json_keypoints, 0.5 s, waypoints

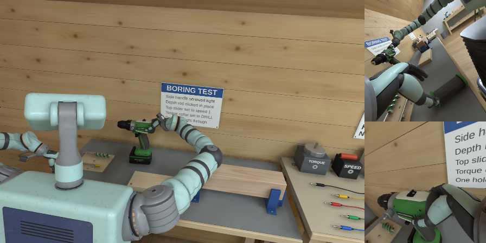R 687 -22 217, -9 85 -53, 99 11 1, 53, tips 13 9 104, 18 74 105, 4 74 105. L 408 291 88, -10 -31 -94, -34 90 -26, 54, tips 13 -6 105, 18 -72 105, 3 -73 105. Base. Camera -346 -344 776, 89 12 -43, 16 -99 5
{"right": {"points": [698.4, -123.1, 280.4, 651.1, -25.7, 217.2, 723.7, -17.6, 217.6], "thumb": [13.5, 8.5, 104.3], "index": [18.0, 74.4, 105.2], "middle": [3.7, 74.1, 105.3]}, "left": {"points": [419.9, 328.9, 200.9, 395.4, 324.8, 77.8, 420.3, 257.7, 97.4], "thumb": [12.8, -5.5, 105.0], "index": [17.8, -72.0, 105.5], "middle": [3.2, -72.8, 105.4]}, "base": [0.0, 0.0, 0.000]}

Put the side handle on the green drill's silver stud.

{"right": {"points": [698.4, -125.0, 277.7, 658.0, -27.0, 214.5, 715.5, -20.3, 214.6], "thumb": [13.2, 44.3, 94.4], "index": [17.2, 48.3, 101.5], "middle": [4.0, 59.0, 102.3]}, "left": {"points": [420.2, 328.4, 194.4, 395.1, 323.1, 71.7, 420.1, 257.9, 90.8], "thumb": [12.8, -6.6, 104.2], "index": [17.8, -71.6, 105.6], "middle": [3.2, -72.0, 105.3]}, "base": [0.0, -0.1, 0.000]}
